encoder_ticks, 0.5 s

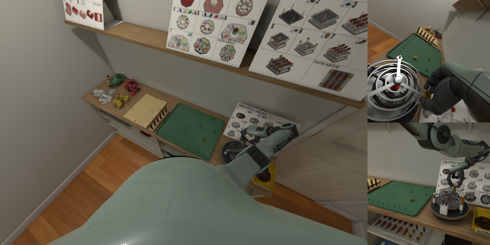R joints 64 48 36 35 -96 -108, 446 -497 1010, 0 0 -100, 72 70 0, 23, tips 19 35 148, 31 78 150, 8 77 149, -14 48 80. Torso joints 839. Base. Camera 101 -7 1807, 56 -5 -83, -10 -100 0
2775,2596,2459,2446,954,821,23,19,35,148,31,78,150,8,77,149,-14,48,80,839,0,0,2048

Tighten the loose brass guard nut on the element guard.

2783,2530,2589,2464,966,946,5,20,41,148,31,74,149,8,73,149,-14,48,79,839,0,0,2048
